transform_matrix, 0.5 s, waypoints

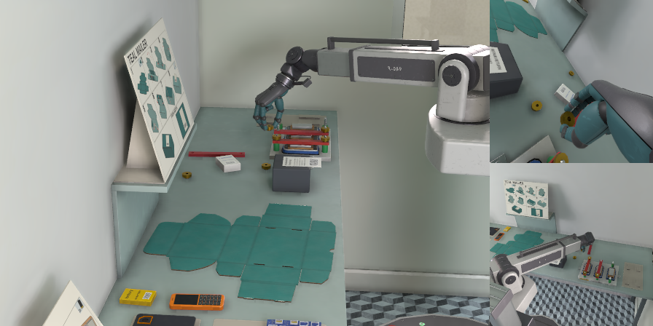R 627 -233 123, 0 0 -100, 82 57 1, 21, tips 15 27 122, 24 64 122, 5 64 123, -8 29 65, -17 31 57. Base. Camera 250 2149 941, 17 -91 -37, -98 -19 0
matrix: -0.575 0.818 0.005 0.627 0.818 0.575 0.004 -0.233 0.000 0.006 -1.000 0.123; gripper: 0.021; thumb: 0.015 0.027 0.122; index: 0.024 0.064 0.122; middle: 0.005 0.064 0.123; ring: -0.008 0.029 0.065; little: -0.017 0.031 0.057
base: 0.000 0.000 0.000

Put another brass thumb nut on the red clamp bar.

matrix: -0.566 0.825 -0.003 0.621 0.825 0.566 0.000 -0.362 0.001 -0.003 -1.000 0.113; gripper: 0.007; thumb: 0.017 0.044 0.117; index: 0.023 0.054 0.121; middle: 0.006 0.055 0.120; ring: -0.008 0.028 0.063; little: -0.016 0.030 0.058
